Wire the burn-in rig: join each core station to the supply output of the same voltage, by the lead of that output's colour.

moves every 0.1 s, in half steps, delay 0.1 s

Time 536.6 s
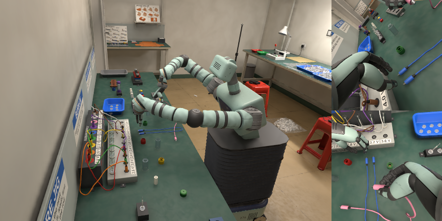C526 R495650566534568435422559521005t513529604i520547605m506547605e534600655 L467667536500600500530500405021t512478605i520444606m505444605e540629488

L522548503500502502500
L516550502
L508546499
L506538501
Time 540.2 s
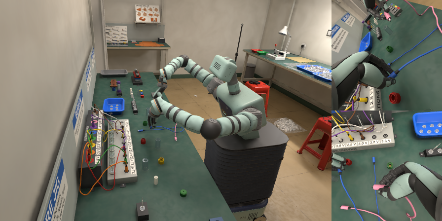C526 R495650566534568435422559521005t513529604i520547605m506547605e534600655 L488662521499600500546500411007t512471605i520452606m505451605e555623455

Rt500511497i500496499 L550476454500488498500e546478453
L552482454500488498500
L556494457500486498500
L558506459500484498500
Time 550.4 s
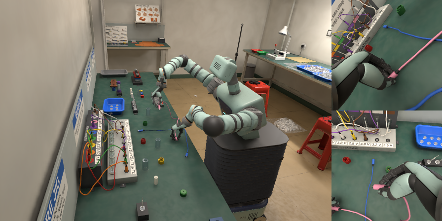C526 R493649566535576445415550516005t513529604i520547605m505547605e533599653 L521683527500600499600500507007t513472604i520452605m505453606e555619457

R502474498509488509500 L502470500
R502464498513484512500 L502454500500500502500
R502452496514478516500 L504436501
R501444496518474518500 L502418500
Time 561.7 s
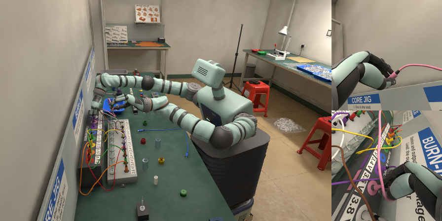C526 R405649520472596501492498400004t513529604i520547606m505546605e474621587 L449598449409537482523583551007t512472604i520453605m506453605e556614427

hold
hold
hold
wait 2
R502500502496500498500
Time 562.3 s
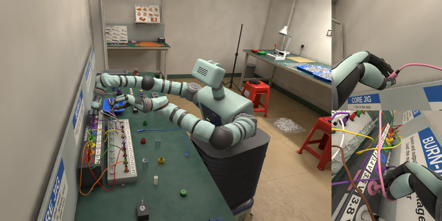C526 R405649520472596501492498400004t513529604i520547606m505546605e474621587 L449598449409537482523583551007t513472604i520452605m506453605e556614427

R500502502495500495500t501514495i498492497m500493497
R502504498504500502500i498491497
R507504495515498512500
R510504501501498520500
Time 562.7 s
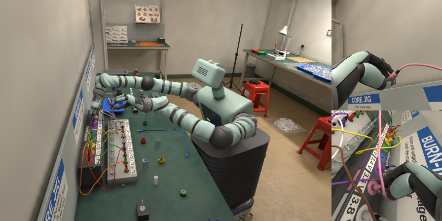C526 R405649520471596502492499400004t513530604i520547606m505546605e474621586 L449598449409537482523583551007t513472604i520452605m506453605e556614427

R513506508481500524500e499516574
R506506515473500507500
R496504514478498485500
R490504503499498474500
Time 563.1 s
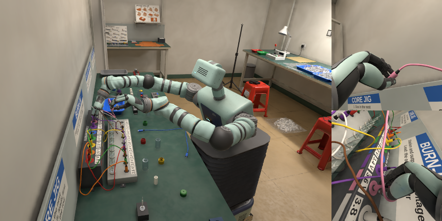C526 R406650521463593490493487401004t512530604i520547606m505546605e474624597 L450598449409537482523583551007t513472604i520452605m506453605e556615427

R491504493519498474500
R502506488527500493500
R509508491523500513500
R508506503504500515500
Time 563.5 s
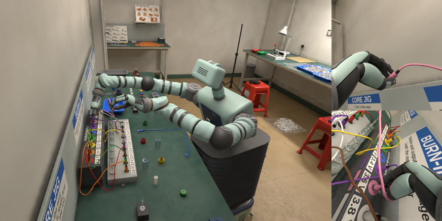C526 R405650519473596502492500400004t512530604i520546606m505546605e474621586 L449598449409537482523582552007t513472604i520452605m506453605e556615427

R505506511487500506500
R501506510486500502500
hold
Lm499512493
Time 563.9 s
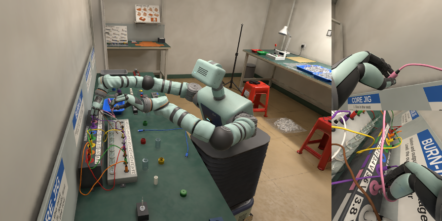C526 R406650520468595496492493401004t512530604i520547606m505546605e473623592 L449598449409537482523583551007t513472604i520452605m506453605e556615427

hold
hold
hold
R498504502503500492500t502515494i498491496m500492496
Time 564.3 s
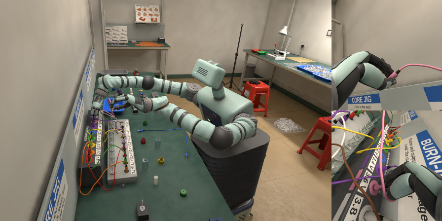C526 R406650520468595496492493401004t512530604i520546606m505546605e473623593 L450598449409537482523583551007t513473604i520453605m508454605e556615427

R496506501506500487500t502516494
R501506496512500498500
R507506495517500510500
R510508501501500520500
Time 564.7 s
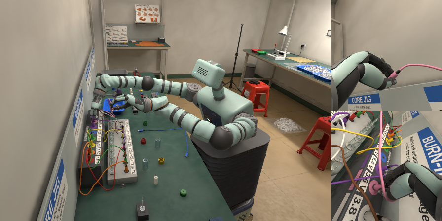C526 R405650520471596502492499400004t513529604i520546606m506545605e473621588 L449598449409537482523582551007t513473604i520453605m508454605e556615427

R509508509483500522500e502514567
R504506515475498507500
R496506512478498485500
R490506503499500474500
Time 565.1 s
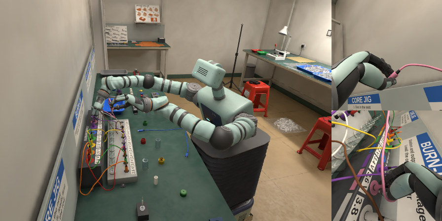C526 R406650521463593491493487401004t513530604i520547606m506546605e474624597 L450598449409537482523583551007t513473604i520453605m508454604e556615427

R491506495519500474500
R501506490527498493500
R509508493522498515500
R510508503503500527500
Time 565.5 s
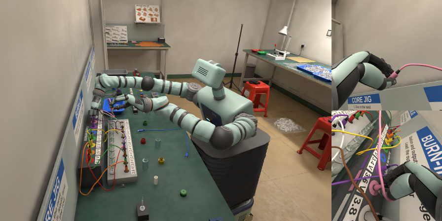C526 R405650520473596502493499400004t513530604i520547606m506545605e474621587 L449598449409537482523582552007t513473604i520453605m508454604e556615427

R509508511483500526500
R504508513475500507500
R497506510477498487500
R496506503498498486500
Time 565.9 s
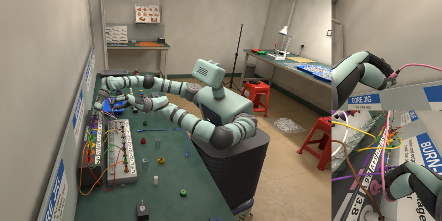C526 R406650521463592491493487401004t513530604i520547606m506546605e474624598 L450598449409537482523583551007t513473604i520453605m508454604e556615427

R498506498515500492500
R501506496514500498500
hold
hold
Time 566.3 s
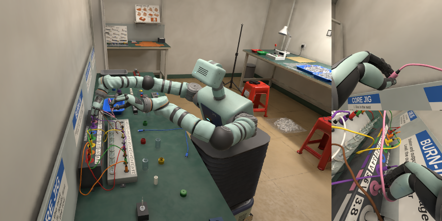C526 R406650520468595495493493401004t513530604i520547606m506546605e473623593 L450598449409537482523583551007t513473604i520453605m508454604e556615427

hold
hold
R502504502
R504500501
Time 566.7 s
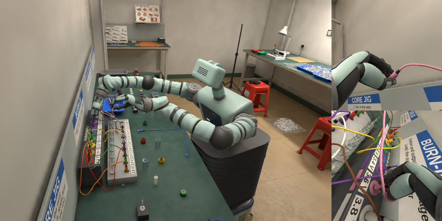C526 R406650520468595495493493401004t513530604i520547606m506546605e473623593 L450598449409537482523583551007t513473604i520453605m508454604e556615427

Rt501511497i499495498m499496498
Rt501501499i500502499m500504500
R502500502t500495501i500508500m500509501
Rt500494501i500508500m500509501 Lt501483494
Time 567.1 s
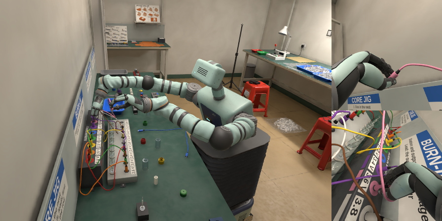C526 R406650520468595496492493401007t513529604i520549605m506548605e473623593 L449598449409537482523583551007t513473604i520453605m508454604e556615427

Rt500494500i500507500m499508500
Rt500495500i500503500
hold
Ri500499500
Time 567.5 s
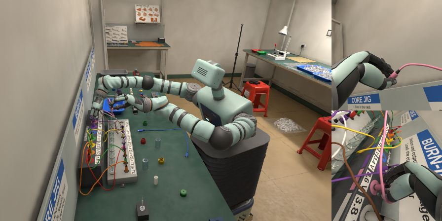C526 R406651520468595496493493401021t512523604i520556605m505557605e473623593 L449598449409537482523583551007t514473604i520452605m508454604e556614427

hold
hold
Rt501500500m501500500
R504496501m501499501
R504488501t500501500
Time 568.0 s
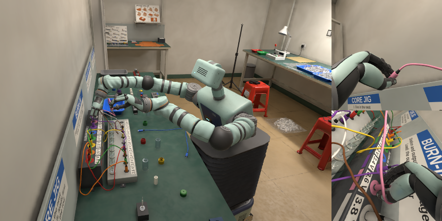C526 R406651520468595496493493401021t513522604i520555605m505557605e473623593 L449598449409537482523583551007t514473604i520452605m508454604e556614427

R502482502t500501500
R502480502m500499500
R502482500 Lm497510495
R502488500
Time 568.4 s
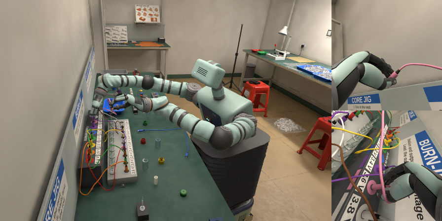C526 R405647520468595496493493401019t513523604i520555605m506556606e474621592 L449598449409537482523583551007t514473604i520452605m508454604e556614427

hold
hold
Rt500503500i500497500m500496499
Rt500504500i500496500m500494499
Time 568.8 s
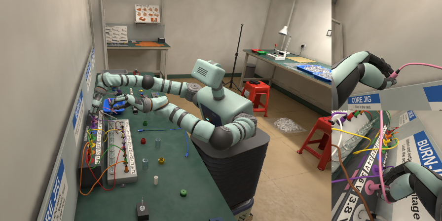C526 R405647520468595496493493401019t513524604i520554605m506556606e474621592 L449598449409537482523583551007t514472604i520452605m507454604e556615427

Rt499504500i500495500m500494500
Rt499504500i500495500m500495500
Rt499504500i500495500m500495500
Rt500504500i500495500m500495500
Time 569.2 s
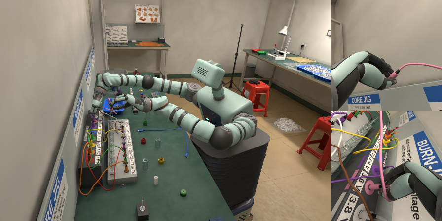C526 R405647520468595496493493401007t513529604i520549605m506548605e474621592 L449598449409537482523583551007t514472604i520452605m507454604e556615427

Rt500504500i500495500m500495500
Rt500505500i500500499m500495500
Rt500499500m500494500
Rt500501500i500499500m500496500
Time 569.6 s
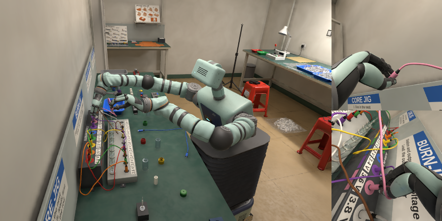C526 R405647520468595496493493401000t512532605i520547606m506542606e474621592 L449598449409537482523583551007t514472604i520452605m507454604e556615427

Rt501506498i499495499m499499498
Rt501511497i499493499m499498498
R504498502t501510497
R502502502m500498499e498498488
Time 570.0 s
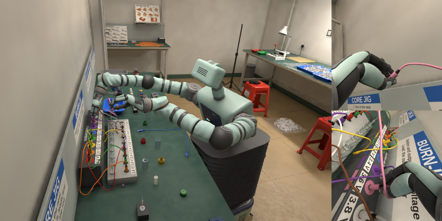C526 R405647520468595496493493401000t512533605i521546606m505540605e474621592 L449598449409537482523583551007t514472604i520452605m507454604e556615427

R502506502t501509497i498493498
Rt501510496i498493497m500497498
R500506502t502512496i498492497m499496498
hold
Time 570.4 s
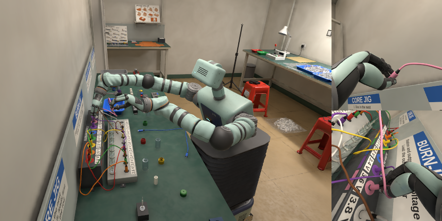C526 R405647520468595495493493401000t512534604i521545606m505540604e474620592 L450598449409537482523583551007t514472604i520452605m507454604e556615427

hold
R499510506
R499514506
R497518506
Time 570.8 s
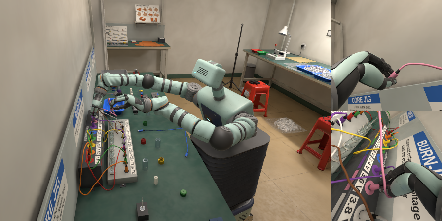C526 R405647521468595495493492401000t512534604i521545606m504539604e474621592 L450598449409537482523583551007t514472604i520452605m507454604e556615427

R495522505
R491522505
R489522507
R493524505
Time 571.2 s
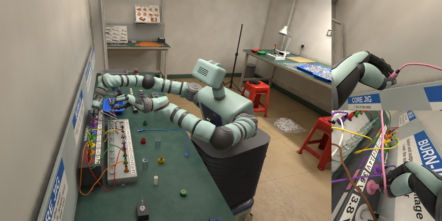C526 R405648520468595495493492401000t512534604i521544606m504539604e473622591 L450598449409537482523583552007t514472604i520452605m507454604e556615427

R496526503 L496500503500500500500
R497526506
R500528512
R496530516
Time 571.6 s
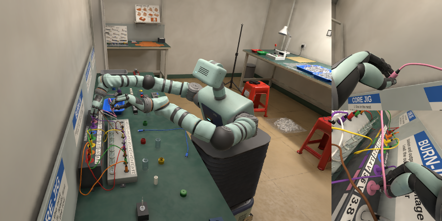C526 R405649520468594495493492401000t511534604i521545606m504539604e473622593 L450598449409537482523583552007t514472604i520452605m507454604e555615427

R490526515t502507498i497494498m501498499 L498496502t500483494m497509496
R489526509
R488526502
Li499504499m500508496
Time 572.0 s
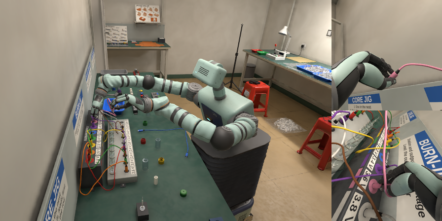C526 R405649521467594495493492401000t512537604i523548607m505541605e473622592 L450598449409536482523583552006t513472604i521452605m504454605e555615427

R494524503
R496516503
R498508504
R498500502
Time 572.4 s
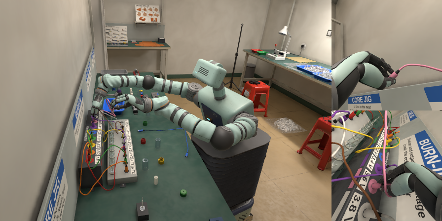C526 R405649521468595495493492401000t512536604i523548607m505541605e473622592 L450598449409537482523582552006t513471604i520451605m504454605e555615427

R500494502
R502488500
R504484501
hold
